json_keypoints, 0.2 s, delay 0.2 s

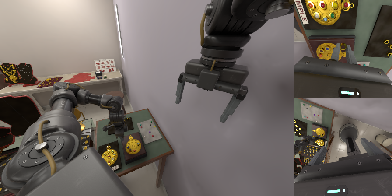R 379 75 539, 0 0 -100, 0 -100 0, 110. L 336 450 98, 1 0 -100, 70 72 1, 20. Base. Camera 119 56 716, 65 52 -56, 62 -78 0
{"right": {"points": [379.3, 75.4, 658.6, 379.3, 140.2, 538.5, 379.3, 10.2, 538.7]}, "left": {"points": [334.9, 450.1, 218.0, 349.5, 464.6, 98.1, 321.7, 436.0, 97.9]}, "base": [0.0, 0.0, 0.000]}

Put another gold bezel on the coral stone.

{"right": {"points": [379.7, 75.0, 658.5, 379.7, 140.0, 538.5, 379.7, 10.0, 538.5]}, "left": {"points": [337.4, 359.8, 217.8, 344.7, 366.9, 97.9, 330.8, 352.6, 97.8]}}
